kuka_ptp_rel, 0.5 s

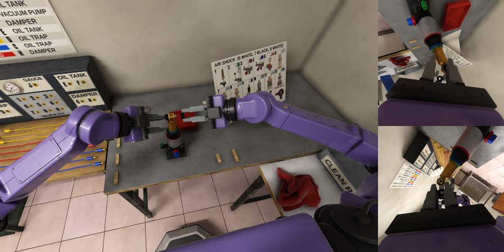R joints 51 73 125 131 99 33 94, 462 -86 252, 37 86 -36, -71 1 -70, 19. L joints 54 46 126 126 51 68 127, 467 3 224, 34 -72 -61, 87 -1 50, 28. Torso joints 763. Base. Camera 123 -15 651, 59 -13 -80, -22 -98 0

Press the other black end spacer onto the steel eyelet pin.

R: PTP_REL {A1 -0.45, A2 -2.84, A3 -1.18, A4 -3.50, A5 -0.11, A6 0.23, A7 -2.65}
R: GRIP(11.3)
